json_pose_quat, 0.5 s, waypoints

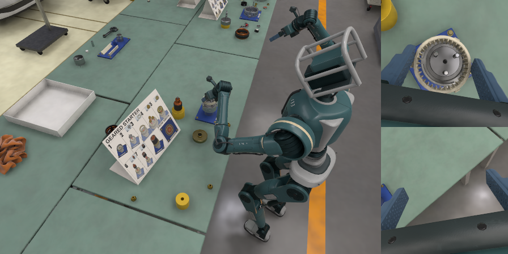R 421 -384 424, 66 -10 -74, -16 -99 -1, 110. L 575 31 156, 55 -21 -81, -35 -94 1, 79. Base. Camera -52 955 1171, 42 -50 -75, -77 -64 0
{"right": {"position": [0.421, -0.384, 0.424], "rotation": [0.026, 0.930, -0.077, 0.359], "gripper": 0.110}, "left": {"position": [0.575, 0.031, 0.156], "rotation": [0.059, 0.936, -0.166, 0.304], "gripper": 0.079}, "base": [0.000, 0.000, 0.000]}

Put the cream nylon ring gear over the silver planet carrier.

{"right": {"position": [0.422, -0.384, 0.424]}, "left": {"position": [0.580, 0.019, 0.130], "rotation": [0.062, 0.935, -0.165, 0.306], "gripper": 0.069}}
